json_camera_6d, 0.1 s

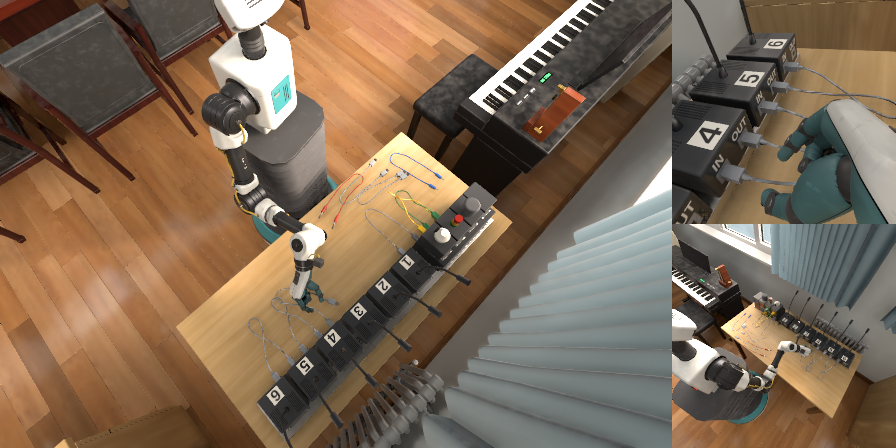R -69 270 1077, 50 70 51, -70 68 -25, 17, tips 15 24 125, 15 69 125, 6 43 74, -10 40 66, -22 40 59. Base. Camera 1199, 0 -35 -94
{"arm": {"position": [-0.069, 0.270, 1.077], "rotation": [0.513, 0.228, -0.827, -0.696, 0.675, -0.245], "gripper": 0.017, "thumb": [0.015, 0.024, 0.125], "index": [0.015, 0.069, 0.125], "middle": [0.006, 0.043, 0.074], "ring": [-0.010, 0.040, 0.066], "little": [-0.022, 0.040, 0.059]}, "base": [0.000, 0.000, 0.000]}

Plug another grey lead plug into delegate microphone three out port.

{"arm": {"position": [-0.069, 0.261, 1.085], "rotation": [0.635, 0.057, -0.770, -0.447, 0.840, -0.307], "gripper": 0.016, "thumb": [0.015, 0.024, 0.125], "index": [0.015, 0.069, 0.125], "middle": [0.006, 0.044, 0.074], "ring": [-0.010, 0.040, 0.066], "little": [-0.022, 0.040, 0.059]}, "base": [0.000, 0.000, 0.000]}
